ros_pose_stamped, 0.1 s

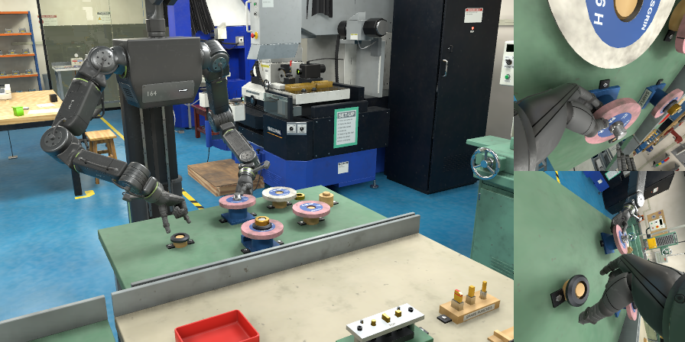R 455 -141 916, 38 14 -91, -37 93 -1, 50, tips 13 -3 105, 12 83 106, 5 36 62, -8 34 55, -18 33 50. L 353 145 912, 66 -74 11, -13 3 99, 7, tips 13 -31 104, 19 -51 105, 3 -51 105, -11 -50 102, -23 -47 91. Base. Camera 1716 -663 1498, -80 52 -30, 55 84 -2
right_pose: {position: {x: 0.4549, y: -0.1408, z: 0.9163}, orientation: {x: -0.182, y: 0.961, z: 0.036, w: 0.206}}
right_gripper: {position: 0.0503}
right_thumb: {thumb_x: 0.0127, thumb_y: -0.0034, thumb_z: 0.1047}
right_index: {index_x: 0.0124, index_y: 0.0825, index_z: 0.1055}
right_middle: {middle_x: 0.0050, middle_y: 0.0363, middle_z: 0.0621}
right_ring: {ring_x: -0.0083, ring_y: 0.0341, ring_z: 0.0554}
right_little: {little_x: -0.0178, little_y: 0.0329, little_z: 0.0498}
left_pose: {position: {x: 0.3532, y: 0.1453, z: 0.9122}, orientation: {x: 0.630, y: 0.214, z: 0.293, w: 0.686}}
left_gripper: {position: 0.0071}
left_thumb: {thumb_x: 0.0128, thumb_y: -0.0310, thumb_z: 0.1037}
left_index: {index_x: 0.0189, index_y: -0.0506, index_z: 0.1049}
left_middle: {middle_x: 0.0034, middle_y: -0.0509, middle_z: 0.1047}
left_ring: {ring_x: -0.0106, ring_y: -0.0502, ring_z: 0.1019}
left_little: {little_x: -0.0232, little_y: -0.0471, little_z: 0.0910}
base: {forward: 0.0000, left: 0.0000, turn_left: 0.000}

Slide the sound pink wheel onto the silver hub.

right_pose: {position: {x: 0.4549, y: -0.1406, z: 0.9057}, orientation: {x: -0.182, y: 0.961, z: 0.036, w: 0.206}}
right_gripper: {position: 0.0502}
right_thumb: {thumb_x: 0.0127, thumb_y: -0.0033, thumb_z: 0.1047}
right_index: {index_x: 0.0132, index_y: 0.0819, index_z: 0.1054}
right_middle: {middle_x: 0.0050, middle_y: 0.0364, middle_z: 0.0620}
right_ring: {ring_x: -0.0083, ring_y: 0.0342, ring_z: 0.0546}
right_little: {little_x: -0.0181, little_y: 0.0333, little_z: 0.0494}
left_pose: {position: {x: 0.3536, y: 0.1462, z: 0.9118}, orientation: {x: 0.629, y: 0.213, z: 0.294, w: 0.687}}
left_gripper: {position: 0.0000}
left_thumb: {thumb_x: 0.0128, thumb_y: -0.0300, thumb_z: 0.1037}
left_index: {index_x: 0.0179, index_y: -0.0516, index_z: 0.1049}
left_middle: {middle_x: 0.0034, middle_y: -0.0519, middle_z: 0.1047}
left_ring: {ring_x: -0.0106, ring_y: -0.0512, ring_z: 0.1019}
left_little: {little_x: -0.0232, little_y: -0.0481, little_z: 0.0910}
base: {forward: 0.0001, left: 0.0000, turn_left: 0.000}
